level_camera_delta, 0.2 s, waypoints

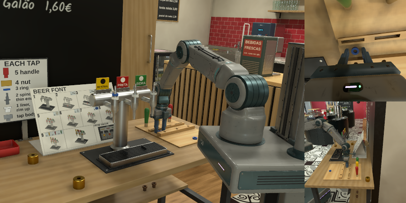R 75 560 1616, -1 100 -1, 78 1 62, 40. Base. Camera 581, 1 24 97, 100 -6 0

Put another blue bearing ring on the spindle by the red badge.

R500500500500500500460 B500500500
